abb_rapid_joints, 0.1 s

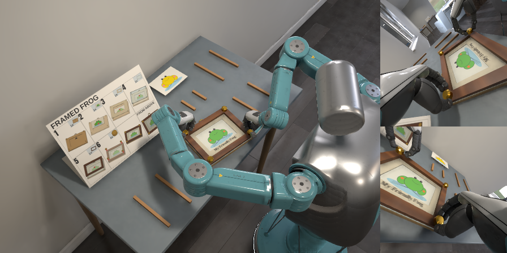R joints 117 2 -103 121 74 -102 145, 408 -8 49, 0 0 -100, 89 -46 0, 20, tips 14 28 125, 24 64 125, 6 63 125. L joints 103 35 -92 67 123 -67 -63, 612 166 50, 0 0 -100, -6 100 0, 28, tips 12 -27 123, 23 -72 126, 6 -69 125. Torso joints 188. Base. Camera 43 808 1234, 39 -46 -80, -77 -64 -1
T_ROB_R: MoveAbsJ [117.1,2.3,-103.5,121.2,73.7,-102.4,144.7], vmax, fine, tool0;
T_ROB_R: g_MoveTo 20.0;
T_ROB_R: Set_thumb [14.3,28.2,124.7];
T_ROB_R: Set_index [24.2,63.8,125.2];
T_ROB_R: Set_middle [6.3,62.5,124.9];
T_ROB_L: MoveAbsJ [103.1,35.4,-92.4,66.8,122.8,-67.4,-62.6], vmax, fine, tool0;
T_ROB_L: g_MoveTo 28.3;
T_ROB_L: Set_thumb [12.5,-27.2,123.2];
T_ROB_L: Set_index [23.1,-72.0,125.5];
T_ROB_L: Set_middle [6.4,-69.0,124.6];
Set_torso [188.1];
Set_base [0.0,0.0,0.0];

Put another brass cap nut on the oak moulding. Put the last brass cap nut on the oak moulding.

T_ROB_R: MoveAbsJ [118.8,6.8,-105.2,127.1,66.3,-95.0,132.4], vmax, fine, tool0;
T_ROB_R: g_MoveTo 23.3;
T_ROB_R: Set_thumb [14.3,27.5,124.1];
T_ROB_R: Set_index [24.2,67.4,125.2];
T_ROB_R: Set_middle [6.3,65.6,124.9];
T_ROB_L: MoveAbsJ [105.0,40.3,-95.9,77.4,116.1,-55.7,-42.6], vmax, fine, tool0;
T_ROB_L: g_MoveTo 33.8;
T_ROB_L: Set_thumb [13.3,-23.5,123.0];
T_ROB_L: Set_index [23.4,-71.6,125.5];
T_ROB_L: Set_middle [6.4,-71.2,124.2];
